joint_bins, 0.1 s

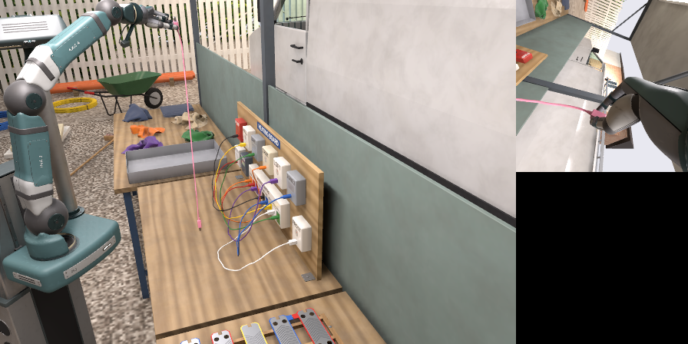R joints -78 -2 65 33 -64, 198 539 858, 69 64 -35, -57 77 28, 4, tips 16 33 124, 16 59 125, 6 45 63. Torso joints 677. Base. Camera 1084 -702 964, -40 83 -40, 91 42 -4

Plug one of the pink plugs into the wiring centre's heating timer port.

128 128 128 128 128 0 128 128 128 128 128 128 128 128 128 128 128 128 128
